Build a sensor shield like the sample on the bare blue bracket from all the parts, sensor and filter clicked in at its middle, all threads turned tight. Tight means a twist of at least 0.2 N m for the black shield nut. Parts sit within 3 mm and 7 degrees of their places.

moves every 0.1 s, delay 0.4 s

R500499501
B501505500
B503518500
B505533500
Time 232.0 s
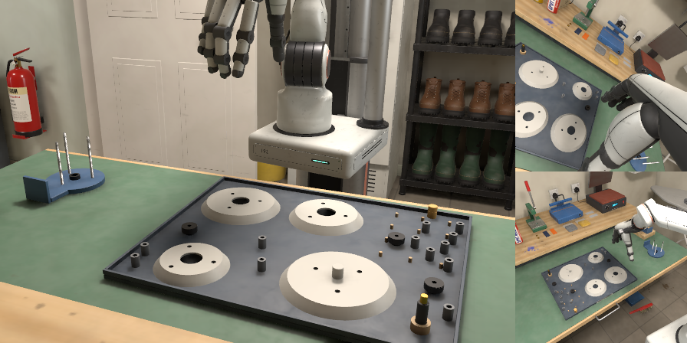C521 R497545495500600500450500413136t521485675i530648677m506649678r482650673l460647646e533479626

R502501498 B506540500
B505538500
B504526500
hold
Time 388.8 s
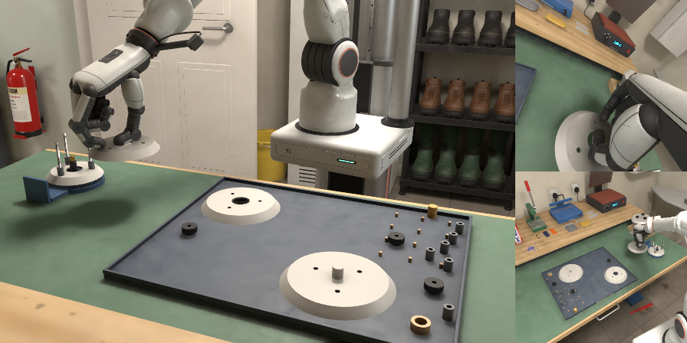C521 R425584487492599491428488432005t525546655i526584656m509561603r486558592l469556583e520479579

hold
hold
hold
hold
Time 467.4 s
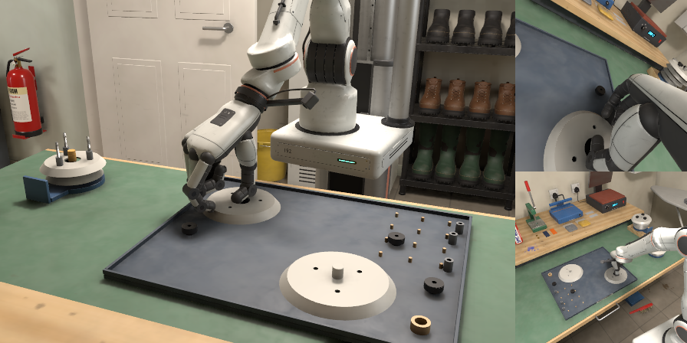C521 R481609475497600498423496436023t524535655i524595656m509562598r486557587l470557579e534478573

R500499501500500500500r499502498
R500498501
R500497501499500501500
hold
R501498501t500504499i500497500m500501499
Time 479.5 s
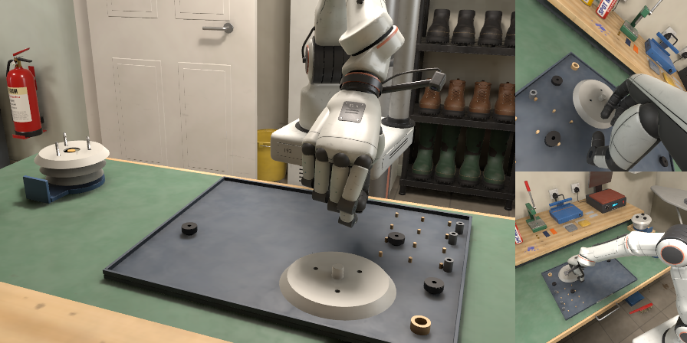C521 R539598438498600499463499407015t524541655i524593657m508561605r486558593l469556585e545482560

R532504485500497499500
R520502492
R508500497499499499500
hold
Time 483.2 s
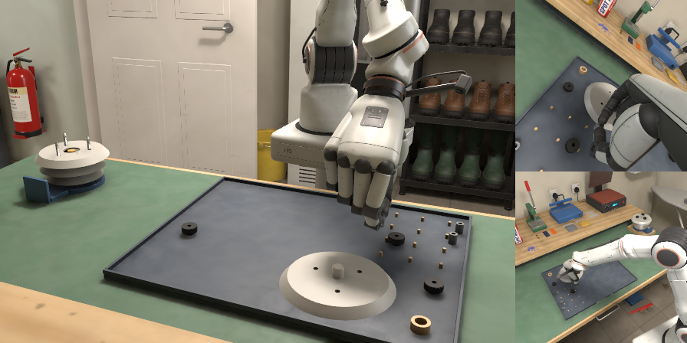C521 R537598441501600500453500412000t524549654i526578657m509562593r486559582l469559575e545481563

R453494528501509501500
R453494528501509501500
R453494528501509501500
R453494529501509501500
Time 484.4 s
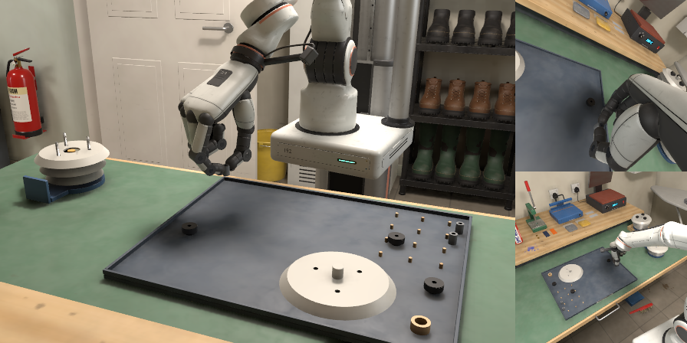C521 R477591477501600500423501436000t524549654i526578657m509563592r485560582l469559574e537475584

R454493528500509501500
R453494528501509502500
R454494528501509502500
R453493528501509501500
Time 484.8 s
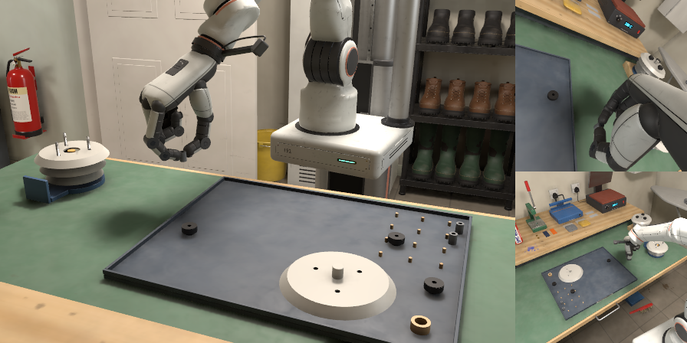C521 R457588489502600500415501447000t524549654i526578657m509563592r485560582l469559574e534475585

R453493528501509501500
R452494528501509501500
R455494527500509501500
R457494526500508502500
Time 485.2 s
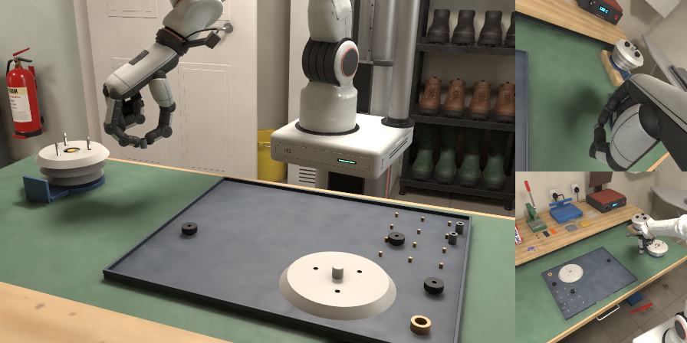C521 R437586501501600500409501459000t524549654i526578657m509563592r485560582l469559574e530476585

R465495521501506502500
R475496515501505501500
R487497508
hold
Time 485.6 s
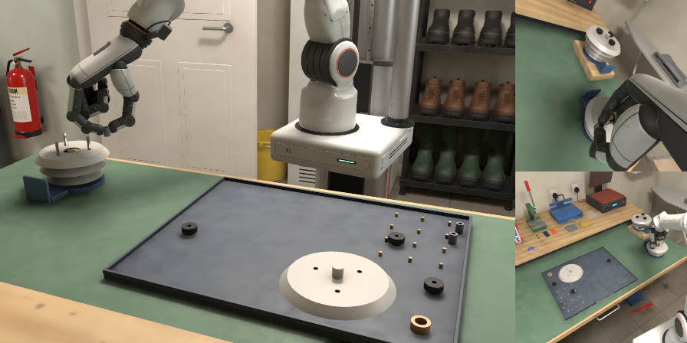C521 R417584513502600500404501470000t524549654i526578657m509563592r485560582l469559574e523477583

hold
hold
R501499500500500501500
hold
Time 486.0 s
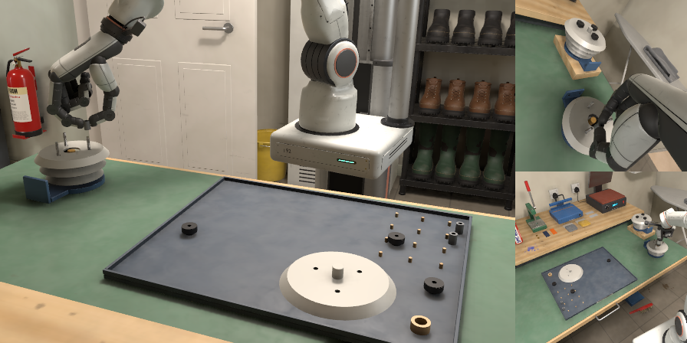C521 R410583517501600500403501475000t524549654i526578657m509563592r485560582l469559574e520478583

R501501500500500502500
R501503499499500503500
R501504499499500503500
R501504499499500503500
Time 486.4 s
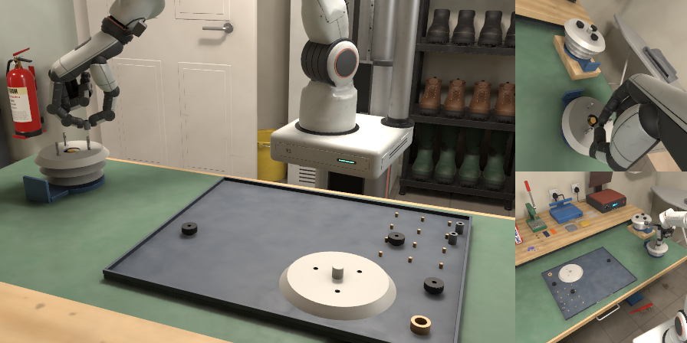C521 R410583517500600500403501475000t524549654i526578657m509563592r485560582l469559574e520478583

R501504499
R501504500
R500504501
R500504501
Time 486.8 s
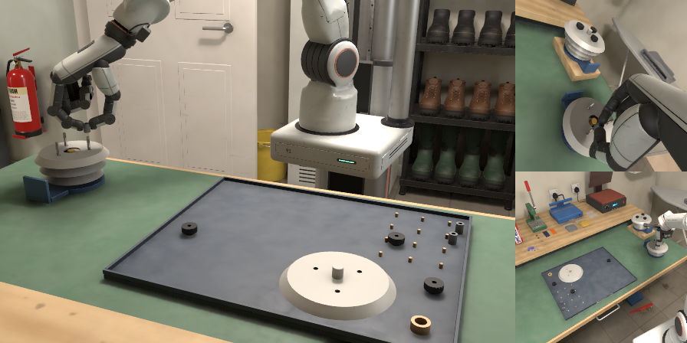C521 R410585516496600499403496475000t524549654i526578657m509563592r485560582l469559574e521478583

R501504500
R501503500
R501501501
R501500501
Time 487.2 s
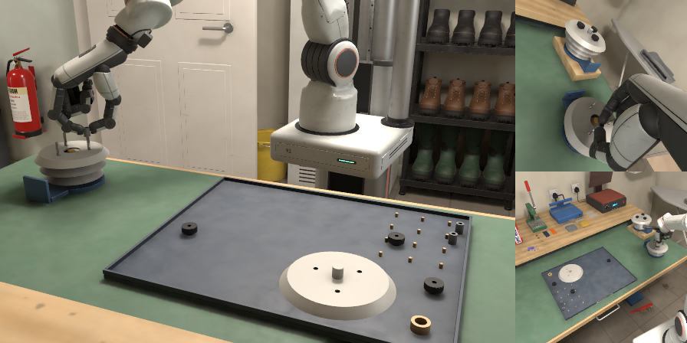C521 R410587516496600499403496475000t524549654i526578657m509563592r485560582l469559574e520478582

hold
hold
hold
hold
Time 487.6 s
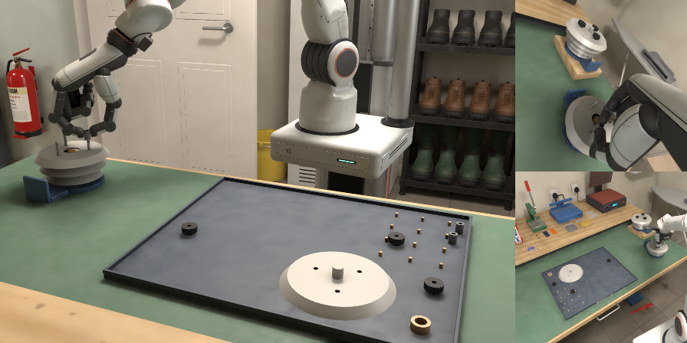C521 R410588516496600499403496475000t524549654i526578657m509563592r485560582l469559574e520478582

R501500500
hold
hold
R501499501
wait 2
R501504500
R501510500
R501512501
R501510501
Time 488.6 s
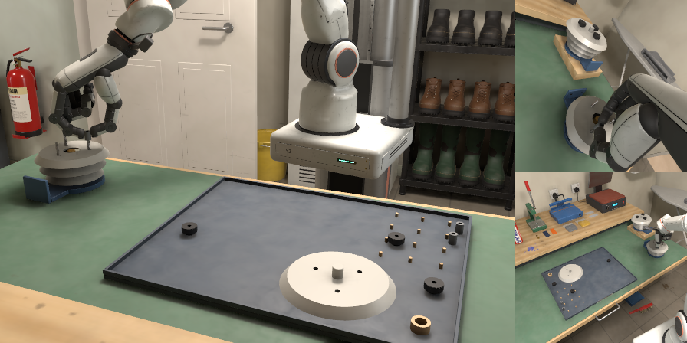C521 R410588516496600499403496475000t524549654i526578657m509563592r485560582l469559574e520478582

R501505501
hold
hold
Rt500503499i501497498
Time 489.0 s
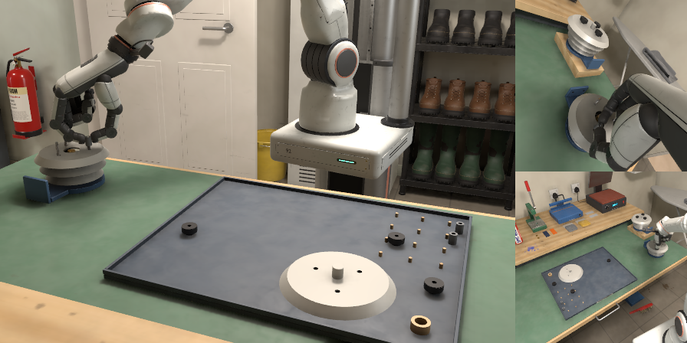C521 R410592516496600499403496475000t524549654i526578657m509563592r485560582l469559574e518479581

Rt500501500i500499500
Rt500499500i500501500
Rt500498500
Rt500498500i500502500
Rt500498500i499502500
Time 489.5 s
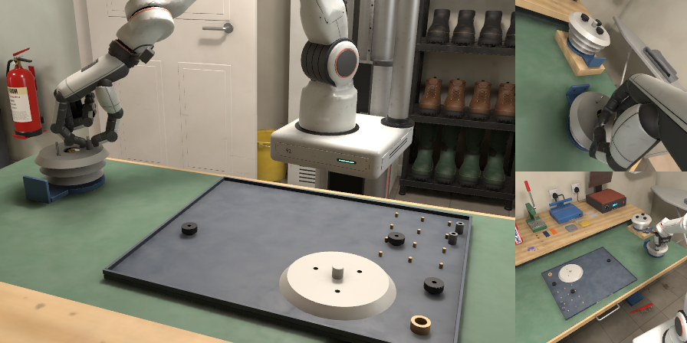C521 R410593516496600499403496475000t524549654i526579657m509563592r485560582l469559574e518479581

Rt500495500i499507500m500500502r500499502l500499502
Rt500496500i499508499m500500503r500500504l500498505
Rt500499500m500496506r500499506l500499505
Rm500500509r500500505l500501504
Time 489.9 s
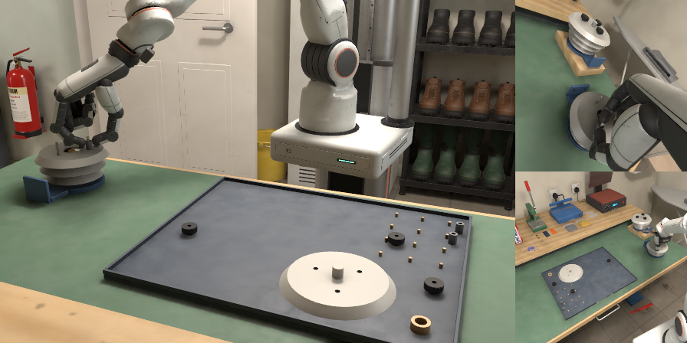C521 R410593516496600499403496475003t524547655i526581657m509563592r485560582l469559574e518479581

Rm499500509r500500505l501500502
R500498500m499502507r500500503l501500502
R500496500r500500503l500500502
R501487501i500499500m500500502l500500502
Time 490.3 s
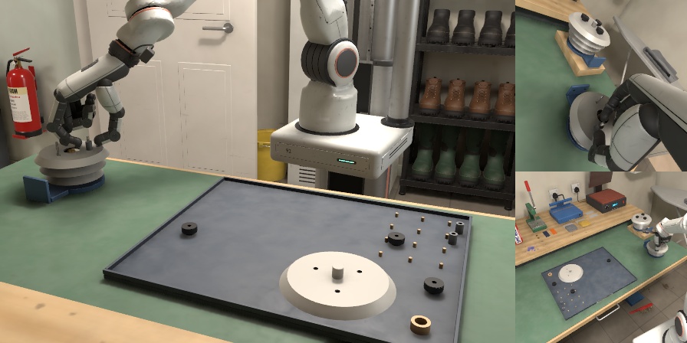C521 R410593516496600499403496475009t524544655i525589656m509561596r486559587l469557579e518479581

R502475501r500499502l500499502
R504462500l501499501
R509457497r500499501l501499501
R524470490501499500500r500499502l501499501
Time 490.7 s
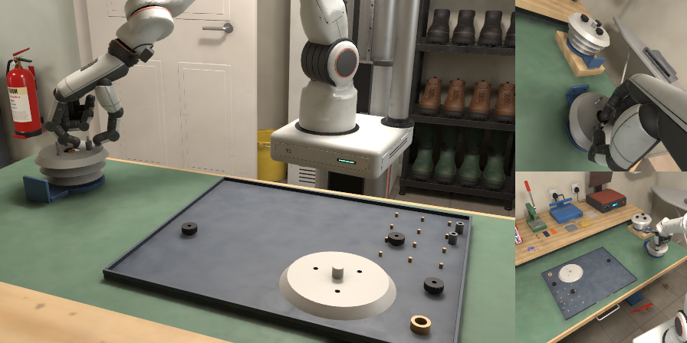C521 R410592516496600499403496475009t524545655i525590657m509562605r486559591l469558582e519479581

R540491484
R548504480500498499500l501499501
R550507480500498499500
R550509480500498499500
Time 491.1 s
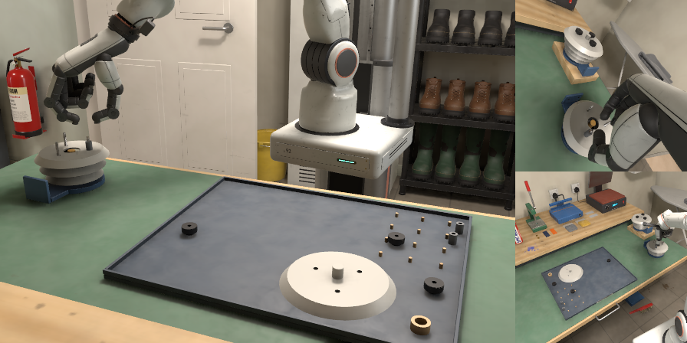C521 R413577514495600499403495475009t524545655i525589657m509561605r486558593l469556583e526476585

R549509480500498498500
R549509480500498498500
R550509480501498498500
R550510480501498498500
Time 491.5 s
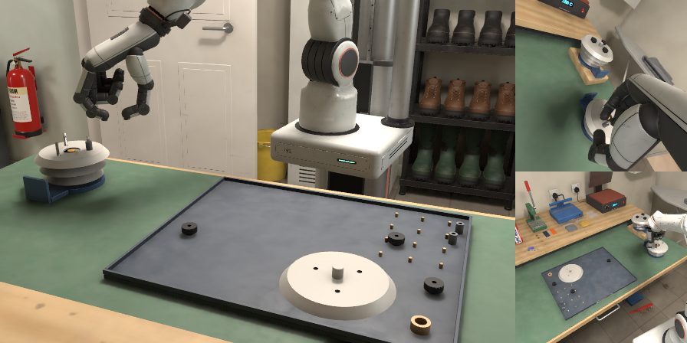C521 R433578506495600499404495473009t524545655i525589657m509561605r486557594l470555585e535474589

R549509480500497498500
R549509480
R549509480500498498500
R550510480500498498500
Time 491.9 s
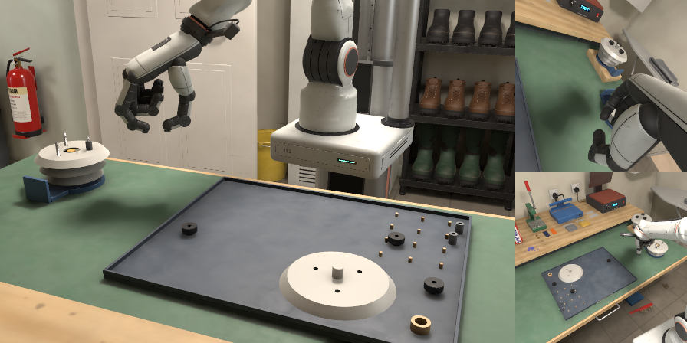C521 R454581497495600500405496470009t524545655i525589657m509561605r486557594l470555585e539474590

R549509480500498498500
R549508480500497498500
R549508480
R549509480500498498500
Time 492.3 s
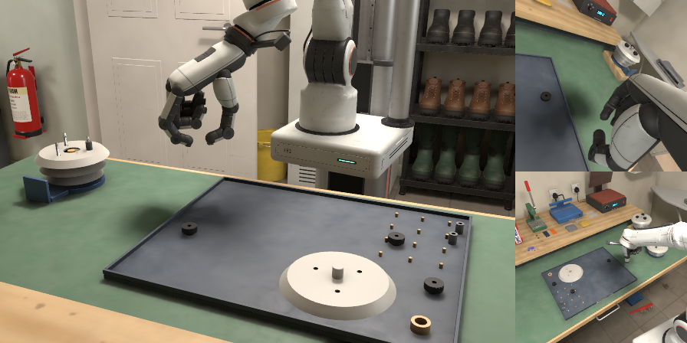C521 R475585488496600500406496467009t524545655i525589657m509561605r486557594l470555585e541474589

R548509480500498498500
R549509480500497498500
R548508481
R549509481501498498500
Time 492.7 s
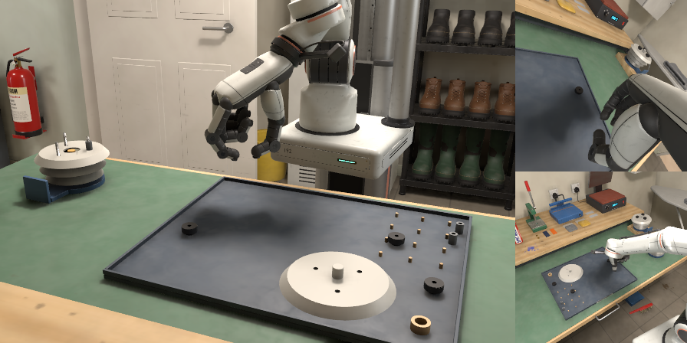C521 R497589480496600500406496465009t524545655i525589657m509561605r486557594l470555585e542475584

R549509480500498498500
R549509479500497498500
R549508480
R548508481500498498500
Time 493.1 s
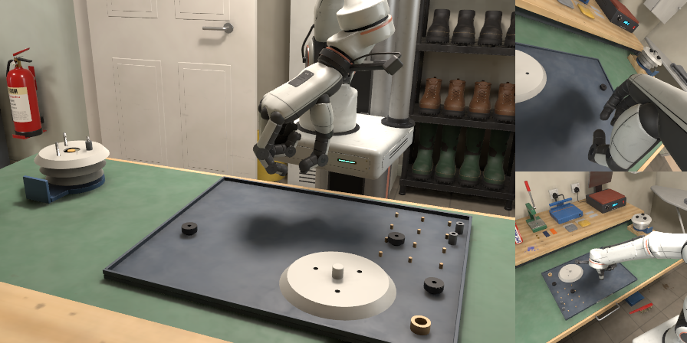C521 R518592471497600500407497462009t524545655i525589657m509561605r486557594l470555585e545476576

R548508481500498498500
R548508480500498498500
R549508480500497498500
R546508481
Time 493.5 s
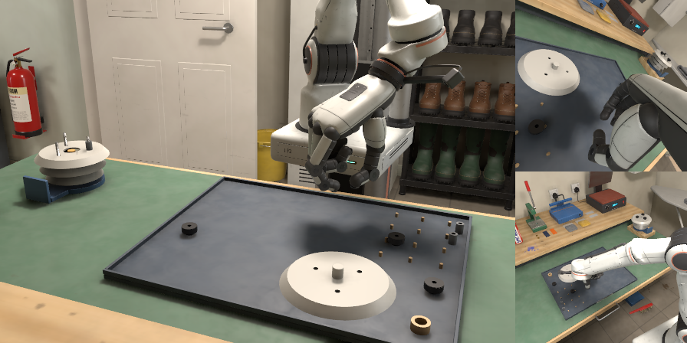C521 R539596462497600500408498460009t524545655i525589657m509561605r486557594l470555585e551480566

R544507482500498499500
R536506486
R525503490499498499500
R512501495
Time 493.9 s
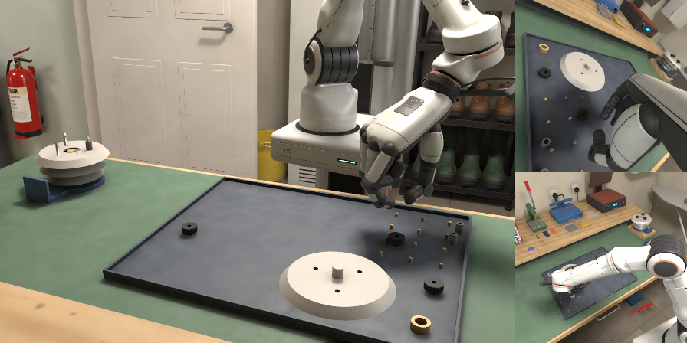C521 R560600453499600501410499457009t524545655i525589657m509561605r486557594l470555585e560486556

hold
hold
R499499501500500499500
hold
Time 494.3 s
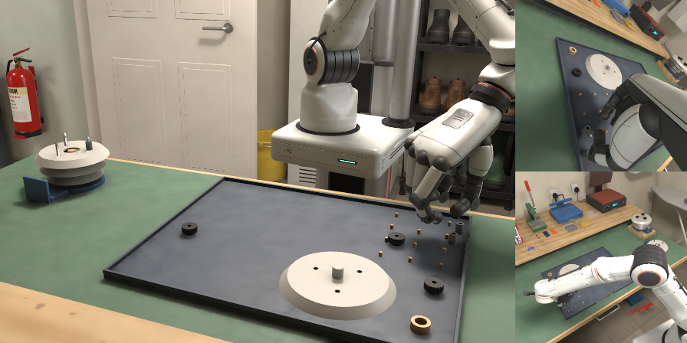C521 R574602447498600501411499455009t524545655i525589657m509561605r486557594l470555585e565490551

hold
hold
hold
hold
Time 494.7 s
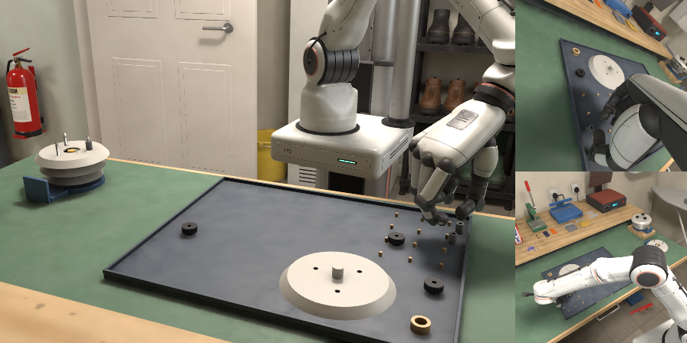C521 R574602447499600501411500455009t524545655i525589657m509561605r486557594l470555585e565490551

R499499501
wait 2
R499498501
hold
R500503500
R502511498
R502516497
R501516499
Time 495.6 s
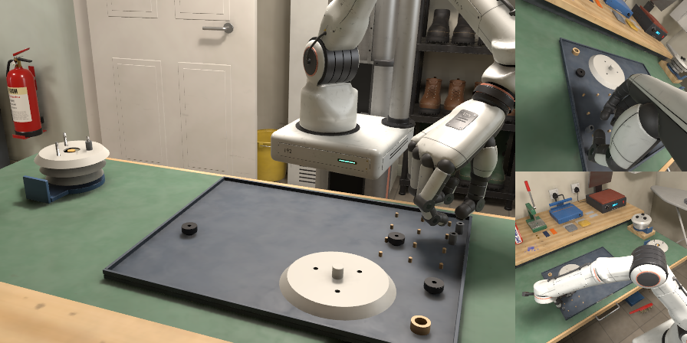C521 R574602447500600501411500455009t524545655i525589657m509561605r486557594l470555585e565490551

R500511501
R499505501
hold
hold
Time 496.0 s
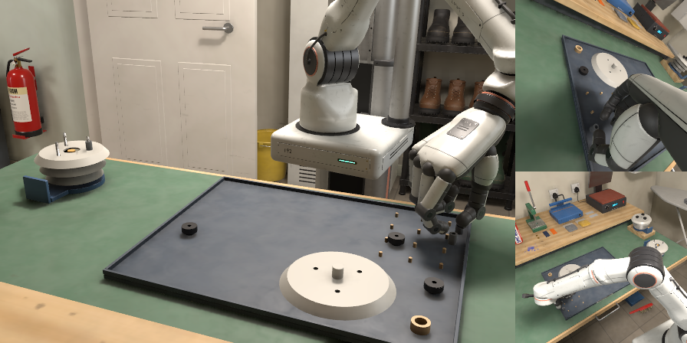C521 R575607446499600501411500455009t524545655i525589657m509561605r486557594l470555585e566493548

hold
Rt500505500i500495500
R500499501
Ri500495500
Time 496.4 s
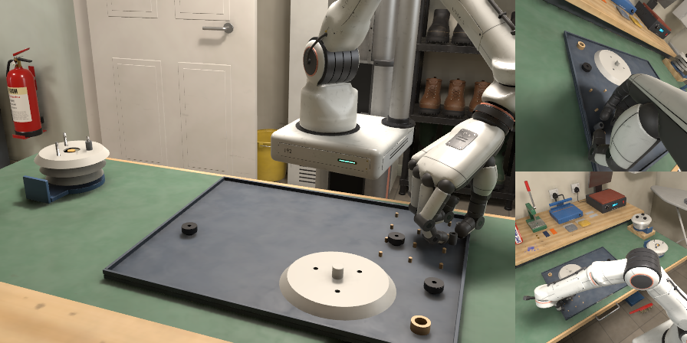C521 R575610446500600501411500455009t524545655i525589657m509561605r486557594l470555585e566493547

Rt500503500i501494500
Ri501494500
Rt500502500i501494500
Rt500499500i500499499r500500499
Rt501502498i500497497m500500498r500500497l500501498
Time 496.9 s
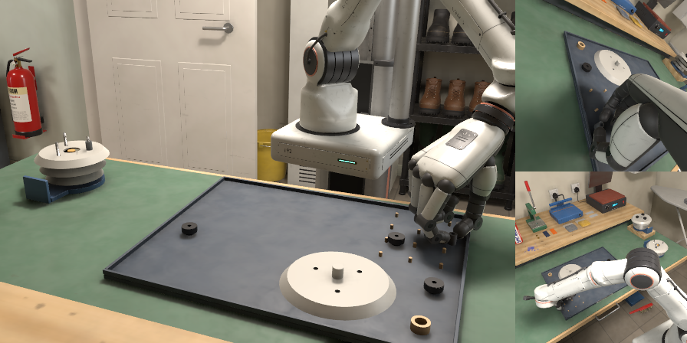C521 R575610446500600501411500455002t524550655i525585657m509561605r486557594l470555585e567493547

Rm500500495r500500496l501500496
Rt501504498i501496498r500500496l501501496
Rm500500495r500500496l501501496
Rm500500496r500500496l501501496
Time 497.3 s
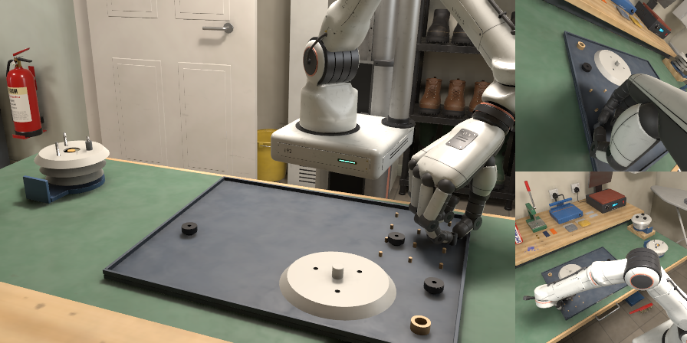C521 R575610446500600501411500455000t524550655i526581657m509561605r486557594l470555585e567493547

Ri500497499m500500496r500501496
R500492501m500500496r500501496l500501497
R500480501m500500496r500501496l500501497
R495468503
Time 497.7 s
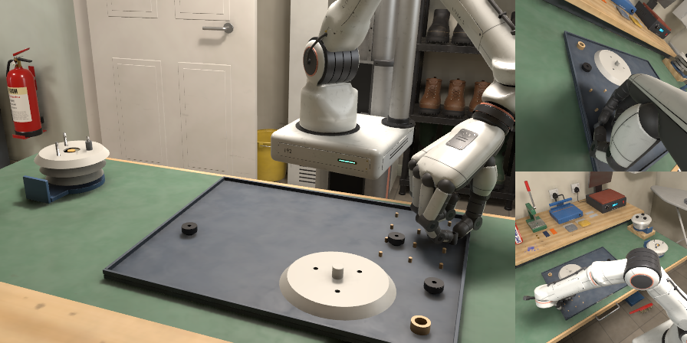C521 R575610446500600501411500455000t524550654i526580656m509562599r486557589l470557579e567493547

R487461507m500501497r499501498l500501498
R474468512r499502498
R461482517
R453494521
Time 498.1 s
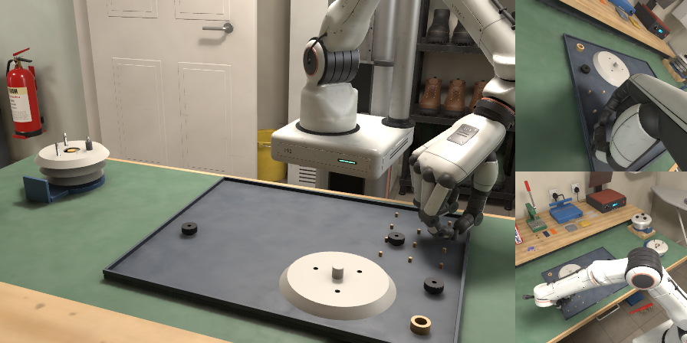C521 R575604446500600501411500455000t524551654i526580656m509562594r486558584l470558575e565491550

R451496522500500500500
R450496522
R450496522
R450496522500500501500
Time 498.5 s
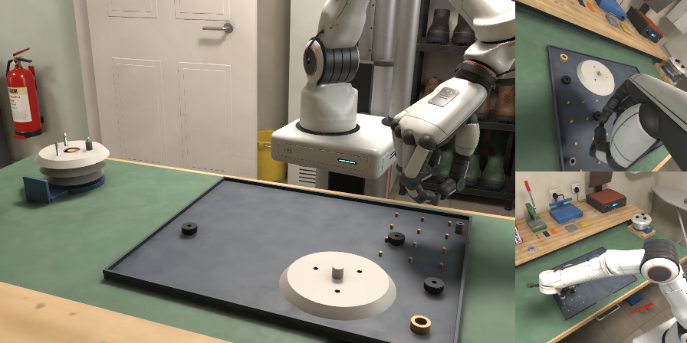C521 R562594452500600501411500455000t524551654i526580656m509563592r485559582l469559574e557483560

R451496522
R451496522500500501500
R451496522
R451495522500500501500
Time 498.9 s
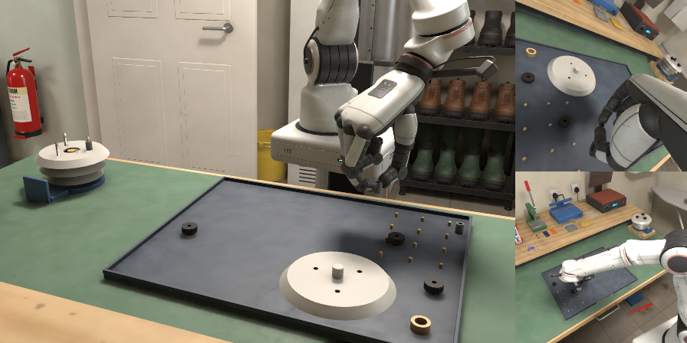C521 R540592461501600500411501455000t524551654i526580656m509563592r485559582l469559574e549478571

R451495522
R451496522500500501500
R451497522
R450496522
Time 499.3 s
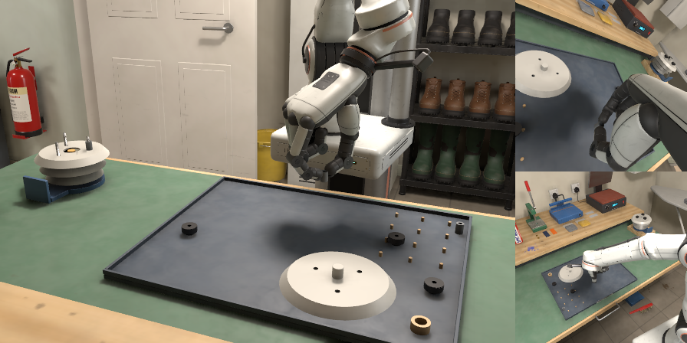C521 R519591470501600500411501454000t524551654i526580656m509563592r485559582l469559574e544475581

R451495522500500502500
R451496521
R451496522500500501500
R450496522
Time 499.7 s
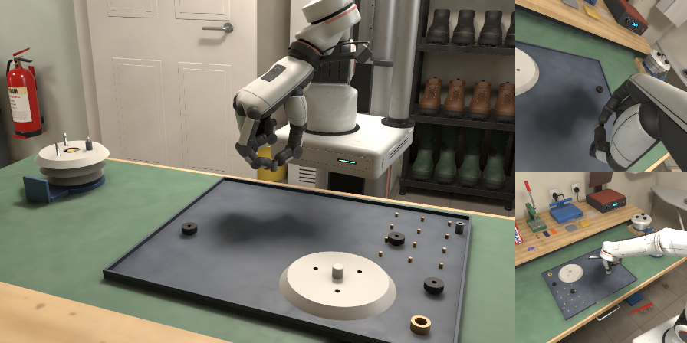C521 R498590479501600500412501453000t524551654i526580656m509563592r485559582l469559574e542474588

R450496522
R450496521500500502500
R452496521
R451495522
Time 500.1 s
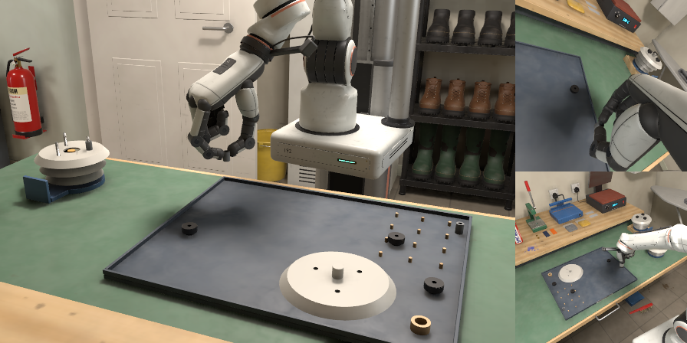C521 R477588488502600500412502453000t524551654i526580656m509563592r485559582l469559574e540474591

R450495522500500501500
R451496521
R450496522
R450496522
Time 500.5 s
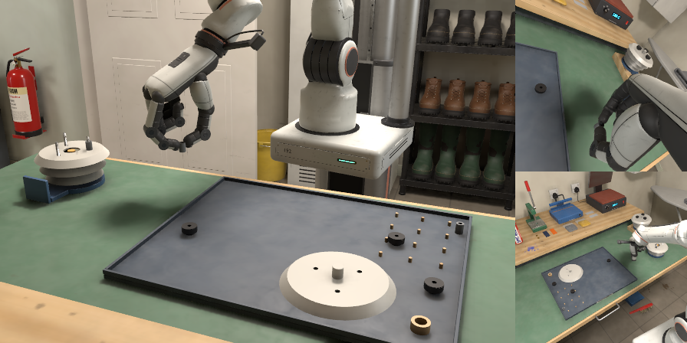C521 R455587497501600500412501452000t524551654i526580656m509563592r485559582l469559574e537474590

R450496522
R451496521500500501500
R451496522
R452496521
